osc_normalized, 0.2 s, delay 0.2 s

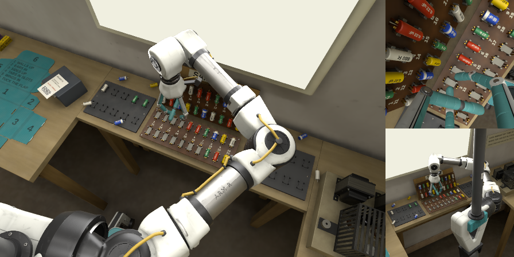R 554 -146 64, 1 -4 -100, -98 18 -2, 46, tips 0 53 154, 15 9 200, -15 9 200. Base. Camera 95 -335 873, 45 13 -88, 24 -97 -2

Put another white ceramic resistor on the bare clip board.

[0.078, 0.337, 0.005, 0.014, -0.027, 0.013, 0.48, 0.000, 0.000, 0.000, 0.000, 0.000, 0.000, 0.000, 0.000, 0.000, 0.000, 0.000, 0.000]
